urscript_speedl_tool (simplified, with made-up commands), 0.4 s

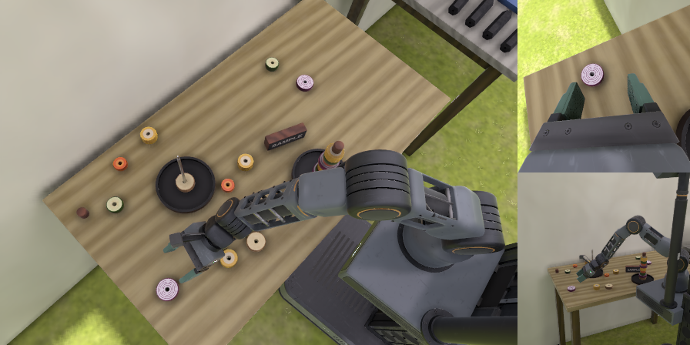R -112 925 128, -69 58 -43, -53 1 85, 70. Base. Camera 1000, 8 93 36, 100 -8 0

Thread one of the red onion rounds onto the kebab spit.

speedl(in_tool([0.040, -0.053, 0.060, 0.07, 0.02, -0.05]), a=5)
rq_move(65)
set_base([0.000, 0.000, 0.000])
